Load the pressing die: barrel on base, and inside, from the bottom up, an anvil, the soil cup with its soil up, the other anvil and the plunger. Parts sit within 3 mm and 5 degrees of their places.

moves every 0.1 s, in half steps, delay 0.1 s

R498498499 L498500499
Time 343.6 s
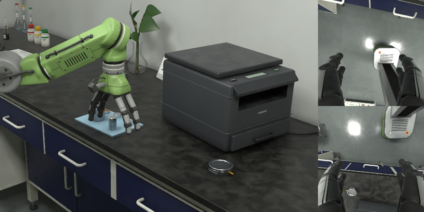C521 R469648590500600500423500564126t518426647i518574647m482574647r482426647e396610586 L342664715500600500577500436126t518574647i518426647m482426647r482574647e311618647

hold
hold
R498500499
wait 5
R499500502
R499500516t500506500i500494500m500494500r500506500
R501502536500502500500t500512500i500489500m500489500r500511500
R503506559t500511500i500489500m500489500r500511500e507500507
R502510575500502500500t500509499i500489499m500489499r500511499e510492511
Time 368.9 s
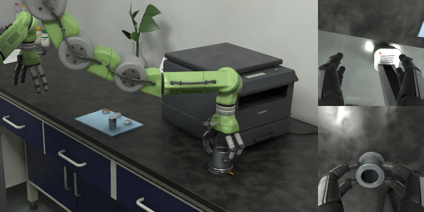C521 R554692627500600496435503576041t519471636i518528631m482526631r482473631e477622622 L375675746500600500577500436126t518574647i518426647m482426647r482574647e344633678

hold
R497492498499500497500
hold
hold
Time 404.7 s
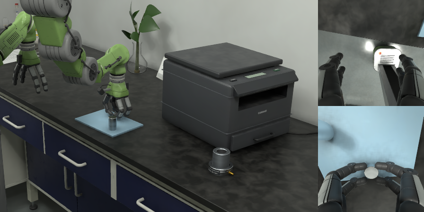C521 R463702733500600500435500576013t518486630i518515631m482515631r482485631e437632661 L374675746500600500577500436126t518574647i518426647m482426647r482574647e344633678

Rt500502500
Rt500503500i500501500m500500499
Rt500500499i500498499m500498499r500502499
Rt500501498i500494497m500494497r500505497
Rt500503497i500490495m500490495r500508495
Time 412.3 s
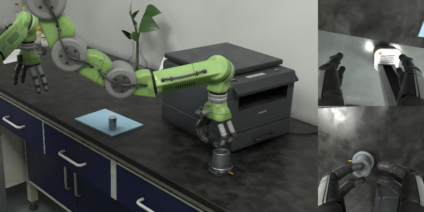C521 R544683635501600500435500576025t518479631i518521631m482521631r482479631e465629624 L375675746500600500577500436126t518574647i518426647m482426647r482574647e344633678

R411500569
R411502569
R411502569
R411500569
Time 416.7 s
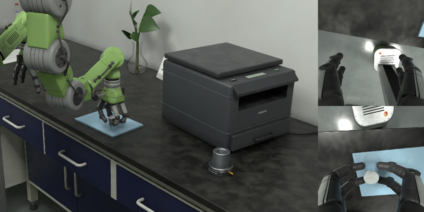C521 R460697703500600500435500576018t518484631i518518631m482518631r482482631e428643633 L374675746500600500577500436126t518574647i518426647m482426647r482574647e344633678

Ri500495500m500495500r500505500
Rt500502500i500495500m500495500r500505500
Rt500503500m500500499
Rt500500498i500497498m500497498r500503498
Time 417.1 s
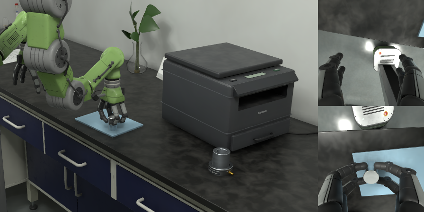C521 R460697703500600500435500576010t518486631i518513631m482514631r482487631e428643633 L374675746500600500577500436126t518574647i518426647m482426647r482574647e344633678

Rt500502497i500494496m500494496r500506496
Rt500502497i500493495m500492496r500507495
Rm500493497r500507496
R501498498
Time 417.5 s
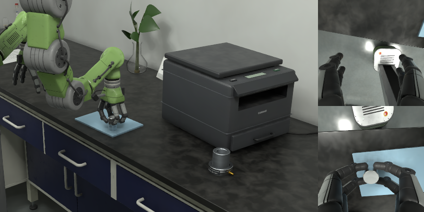C521 R460697703500600500435500576009t518487630i518513631m482513630r482487631e428643633 L374675746500600500577500436126t518574647i518426647m482426647r482574647e344633678

Ri500494496
hold
Rt500502499
R499496497
R499480497
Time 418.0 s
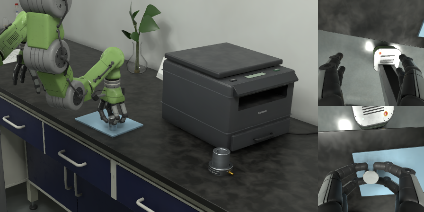C521 R460697703500600500435500576009t518487630i518513630m482513630r482487631e428643633 L374675746500600500577500436126t518574647i518426647m482426647r482574647e344633678

R501458498
R502432497t500503499i500493496m500493496r500509495
R508416491i500492495m500492495r500510494
R531422473t500504498i500491494m500491494r500511493
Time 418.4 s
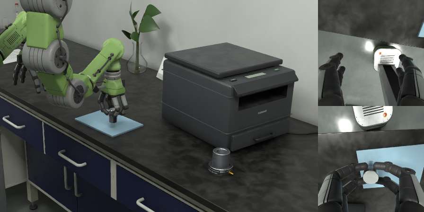C521 R461684702500600501435500576009t518487630i518512630m482513630r482487631e429641634 L374675746500600500577500436126t518574647i518426647m482426647r482574647e344633678

R559442452i500491495m500491495
R577468438
R586488431
R588496428
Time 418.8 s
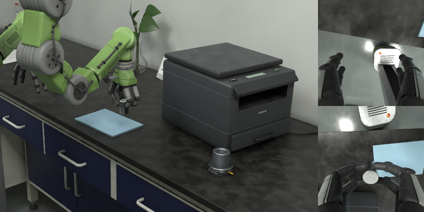C521 R476677690500600501435499576009t518487630i518512630m482513630r482487631e432637631 L374675746500600500577500436126t518574647i518426647m482426647r482574647e344633678

R586498427
R586498427
R585496429
R586496427
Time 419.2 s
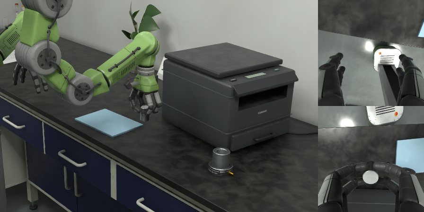C521 R495677674499600501435499576009t518487630i518512630m482513630r482487631e437636629 L375675746500600500577500436126t518574647i518426647m482426647r482574647e344633678

R586498427
R587498430
R587496430
R586496427
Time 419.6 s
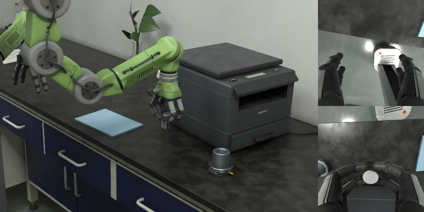C521 R514677659499600500435499576009t518487630i518512630m482513630r482487631e447634628 L375675746500600500577500436126t518574647i518426647m482426647r482574647e344633678

R586496427
R585496429
R585494429
R585494429
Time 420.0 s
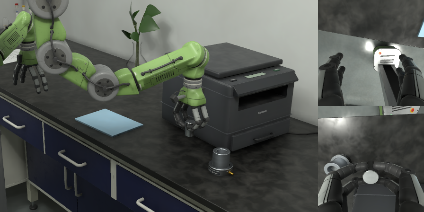C521 R533677643499600500435499576009t518487630i518512630m482513630r482487631e460630625 L375675746500600500577500436126t518574647i518426647m482426647r482574647e344633678

R584494430
R576494437
R562496447
R542502463
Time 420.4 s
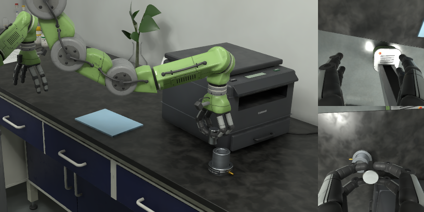C521 R550677630499600500435499576009t518487630i518512630m482513630r482487631e474623621 L375675746500600500577500436126t518574647i518426647m482426647r482574647e344633678

R524506477
R508504491
hold
hold
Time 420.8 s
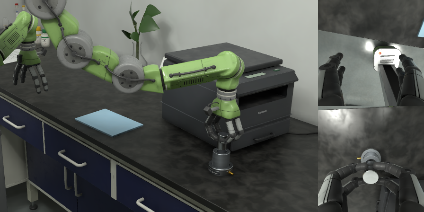C521 R553679627499600500435499576009t518487630i518512630m482513630r482487631e477622620 L375675746500600500577500436126t518574647i518426647m482426647r482574647e344633678

hold
R498496499
Rt500503499
hold
hold
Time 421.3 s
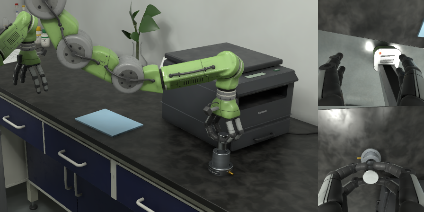C521 R554679627500600500435500576009t518487630i518512630m482513630r482487631e477622620 L375675746500600500577500436126t518574647i518426647m482426647r482574647e344633678

hold
hold
R494494501
hold
hold
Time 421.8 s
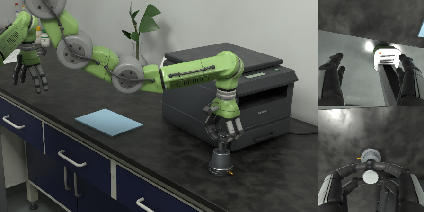C521 R553679627500600500435500576009t518487630i518512631m482513630r482487631e477622620 L375675746500600500577500436126t518574647i518426647m482426647r482574647e344633678

hold
R497506501
R497514501
R497518501
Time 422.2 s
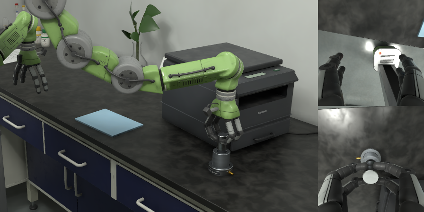C521 R553681627499600500435500576009t518487630i518512631m482513630r482487631e477622621 L375675746500600500577500436126t518574647i518426647m482426647r482574647e344633678

R497514501
R496514500
R496514500
R496508500
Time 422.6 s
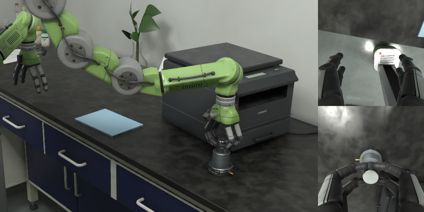C521 R553685627500600500435500576009t518487630i518512631m482513630r482487631e476623621 L375675746500600500577500436126t518574647i518426647m482426647r482574647e344633678

hold
hold
Rt500502500i500493496m500493496r500509495
Rt500501500i500498499m500497499r500503499
R497498501t500499500i500501500m500501500r500499500
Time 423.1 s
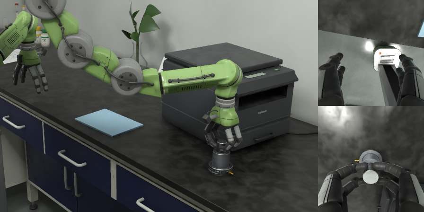C521 R553685627500600500435500576009t518487630i518512631m482513630r482487631e476624620 L375675746500600500577500436126t518574647i518426647m482426647r482574647e344633678

Rt500498500
Rt500497500i500502500m500503500r500497500
Rt500497500i500503500m500503500r500497500
Rt500494501i500507500m500506500r500494500
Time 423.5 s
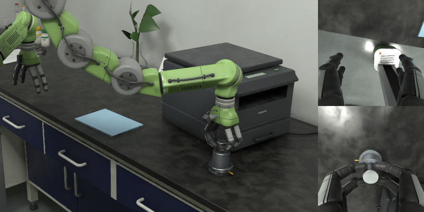C521 R553685627500600500435500576014t518484630i518514631m482515630r482484631e476623621 L375675746500600500577500436126t518574647i518426647m482426647r482574647e344633678

Rt500496500
Ri500504500r500497500
hold
hold
hold
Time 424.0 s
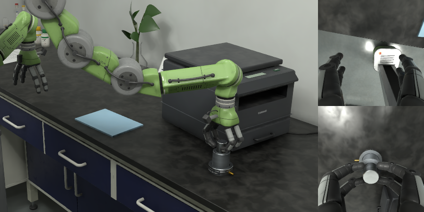C521 R553685627500600500435500576023t518480630i518520631m482520630r482480631e476623621 L375675746500600500577500436126t518574647i518426647m482426647r482574647e344633678

R496480500t500495500i500505500m500505500r500496500
R497460498r500495500
R495440497
R488428493t500499500i500501499m500501500r500499499
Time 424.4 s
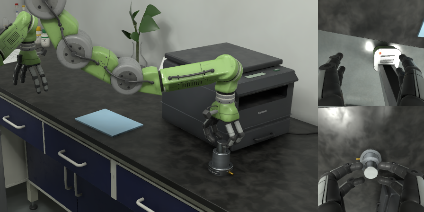C521 R553678627500600500435500576032t518476630i518524631m482524631r482476631e476622620 L375675746500600500577500436126t518574647i518426647m482426647r482574647e344633678

R467430474500500500500t500495501i500505500m500505500r500495500
R450440456t500492501i500509501m500509501r500491501
R443454452t500492501
R448464455e463492484 Le502502501
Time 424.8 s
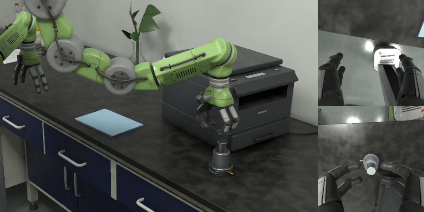C521 R544665619501600500435501576046t518469631i518531632m482531631r482469632e469623617 L375675746500600500577500436126t518574647i518426647m482426647r482574647e344633678

R460476465
R472486477
R484494488
hold
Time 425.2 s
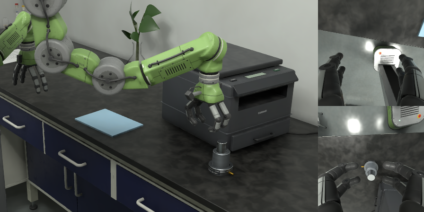C521 R538661614501600500435500576050t518467632i518533632m482533631r482467632e464621615 L375675746500600500577500436126t518574647i518426647m482426647r482574647e344633678

hold
hold
hold
hold
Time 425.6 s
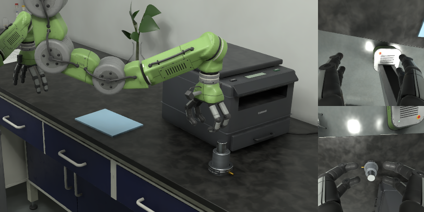C521 R538662614500600500435500576050t518467632i518533632m482533631r482467632e464621615 L375675746500600500577500436126t518574647i518426647m482426647r482574647e344633678

hold
hold
hold
hold
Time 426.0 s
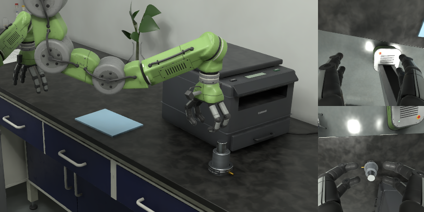C521 R538662614500600500435500576050t518467632i518533632m482533631r482467632e464621615 L375675746500600500577500436126t518574647i518426647m482426647r482574647e344633678

hold
hold
hold
hold
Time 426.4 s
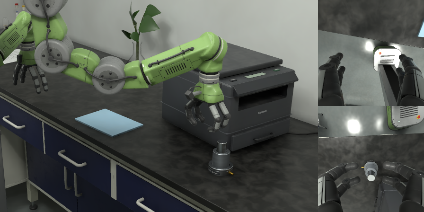C521 R538662614500600500435500576050t518467632i518533632m482533631r482467632e464621615 L375675746500600500577500436126t518574647i518426647m482426647r482574647e344633678

done
